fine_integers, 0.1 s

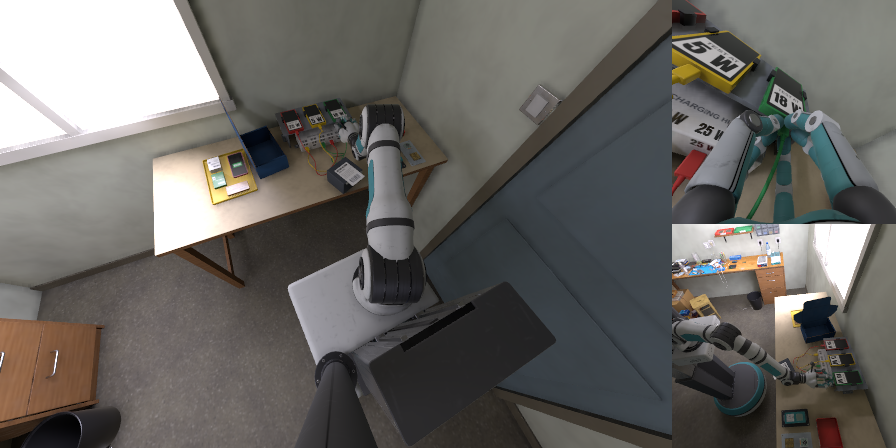R 843 -295 948, 98 -13 -18, -18 -93 -31, 15, tips 0 -14 147, 14 -5 147, 10 14 147, -9 13 147, -15 -5 147. Base. Camera 1 157 1696, 41 -20 -89, -44 -90 0
84328,-29498,94811,-22647,5205,-19371,1498,0,-1397,14673,1379,-453,14656,1013,1374,14657,-899,1254,14696,-1518,-510,14674,0,0,0

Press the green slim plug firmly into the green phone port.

84331,-29496,94835,-22643,5204,-19375,901,0,-1205,14674,876,-251,14662,711,976,14656,-918,1175,14682,-1026,-309,14676,-4,-3,0
